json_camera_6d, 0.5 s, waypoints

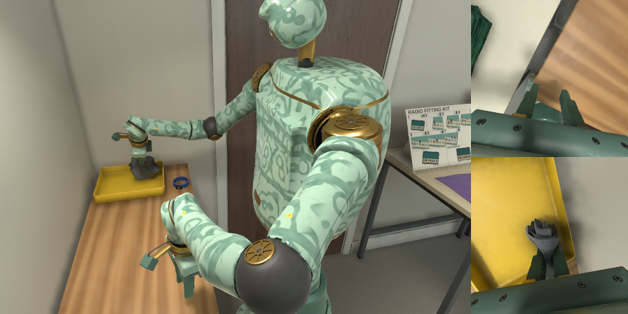R -384 15 1231, -15 59 79, -16 -80 57, 12. L -120 302 708, -6 88 46, -51 -43 75, 38. Base. Camera 696, 0 -88 -48
{"right": {"position": [-0.384, 0.015, 1.231], "rotation": [-0.975, 0.041, -0.220, -0.163, -0.804, 0.571], "gripper": 0.012}, "left": {"position": [-0.120, 0.302, 0.708], "rotation": [-0.859, 0.192, -0.475, -0.509, -0.427, 0.747], "gripper": 0.038}, "base": [0.000, 0.000, 0.000]}

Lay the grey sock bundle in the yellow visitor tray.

{"right": {"position": [-0.382, 0.079, 1.225], "rotation": [-0.976, 0.104, -0.192, -0.185, -0.859, 0.477], "gripper": 0.006}, "left": {"position": [-0.120, 0.302, 0.708], "rotation": [-0.859, 0.192, -0.475, -0.509, -0.428, 0.747], "gripper": 0.038}, "base": [0.000, 0.000, 0.000]}
